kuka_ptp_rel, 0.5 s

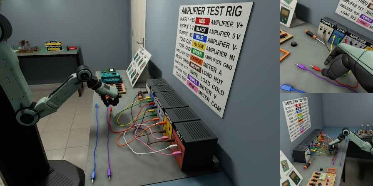R joints -47 0 130 4 -93 15, 354 361 62, -15 15 -98, 79 61 -3, 7, tips 19 38 149, 21 75 150, 8 52 90, -14 48 80. Torso joints 571. Base. Camera 944 -334 576, -44 78 -44, 87 49 1

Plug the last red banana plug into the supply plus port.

PTP_REL {A1 -4.33, A2 -1.57, A3 -2.97, A4 -4.23, A5 4.73, A6 5.44}
GRIP(3.2)
SET_thumb({thumb_x 0.1, thumb_y 1.2, thumb_z 0.0})
SET_index({index_x 0.1, index_y -0.9, index_z 0.0})
SET_middle({middle_x 0.0, middle_y 1.0, middle_z -0.1})
SET_ring({ring_x 1.0, ring_y -0.3, ring_z 0.4})
